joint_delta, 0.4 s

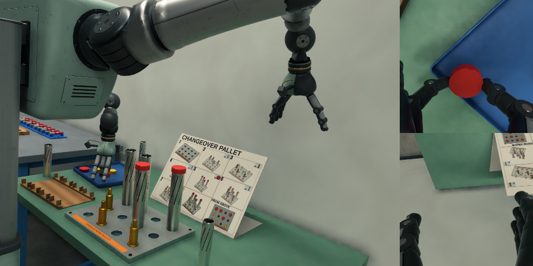R joints 144 64 -133 104 -74 10 37, 563 -424 426, 35 0 -94, 1 100 0, 126, tips 0 -75 145, 23 74 147, 0 74 147, -23 74 147. L joints 83 56 -120 98 -56 -9 -11, 462 356 54, 0 1 -100, 79 62 1, 39, tips 0 29 144, 23 -89 140, 0 -28 146, -23 -90 139. Torso joints 874. Base. Camera -347 -810 524, 76 63 -18, 65 -75 12

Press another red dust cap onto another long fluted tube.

R500499500499500500500500i500500500m500500500 L587501535625387509547485t500471489i500506503m500543480r500505503
